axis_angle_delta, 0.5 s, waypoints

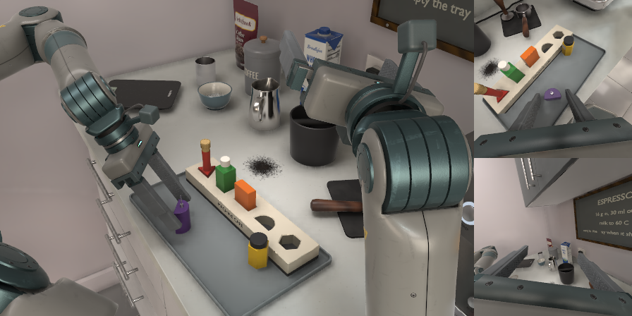R 527 -365 387, 76 65 -7, 61 -74 -29, 128. L 448 -116 48, 25 -43 -87, -86 -51 0, 65. Camera 17 -610 619, 63 52 -58, 62 -78 -1

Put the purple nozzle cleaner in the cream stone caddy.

right position: 0.0 0.0 0.0; rotation: -0.71 -0.70 0.05 0.1
left position: 0.1 0.0 0.0; rotation: -0.95 -0.32 -0.02 0.3; gripper: 0.0
